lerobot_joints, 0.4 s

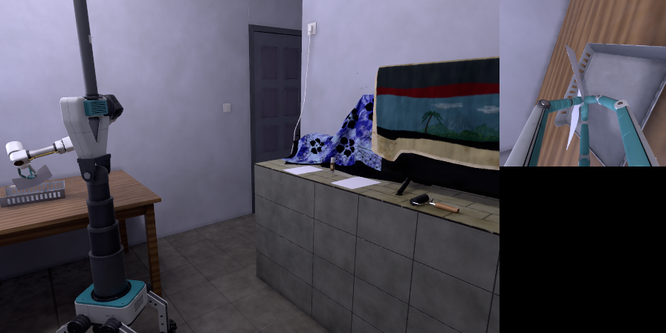R joints 57 29 -75 70 19 -89 -75, 745 -371 901, 35 -61 -71, -36 62 -70, 0, tips 0 -5 201, 7 5 200, -1 6 200. Torso joints 450. Base. Camera -1011 1365 1403, 18 -96 -22, -98 -18 -2
{"j1.pos": 56.8, "j2.pos": 28.8, "j3.pos": -74.8, "j4.pos": 70.0, "j5.pos": 19.1, "j6.pos": -88.8, "j7.pos": -74.8, "grip.pos": 0, "thumb_x.pos": 0.0, "thumb_y.pos": -5.1, "thumb_z.pos": 200.6, "index_x.pos": 6.6, "index_y.pos": 4.5, "index_z.pos": 200.3, "middle_x.pos": -1.0, "middle_y.pos": 5.6, "middle_z.pos": 200.3, "t1.pos": 450.0, "forward.pos": 0.0, "left.pos": 0.0, "turn_left.pos": 0.0}

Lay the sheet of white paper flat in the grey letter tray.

{"j1.pos": 54.2, "j2.pos": 25.0, "j3.pos": -73.8, "j4.pos": 58.2, "j5.pos": 24.4, "j6.pos": -78.1, "j7.pos": -77.4, "grip.pos": 11, "thumb_x.pos": 0.0, "thumb_y.pos": 13.5, "thumb_z.pos": 193.4, "index_x.pos": -12.6, "index_y.pos": -7.8, "index_z.pos": 191.3, "middle_x.pos": 17.8, "middle_y.pos": -9.8, "middle_z.pos": 190.4, "t1.pos": 450.0, "forward.pos": 0.0, "left.pos": 0.3, "turn_left.pos": 0.0}
